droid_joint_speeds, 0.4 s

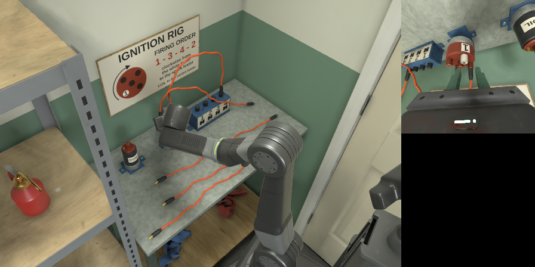R joints 1 19 92 -37 39 54, 606 -146 158, 54 -39 -75, 55 84 -4, 34. Torso joints 257. Camera 3 534 1099, 37 -56 -74, -83 -56 1

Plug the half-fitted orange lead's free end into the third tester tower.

[0.31, -0.18, -0.02, 0.68, 0.21, -1.45, 0.69, 0.000]
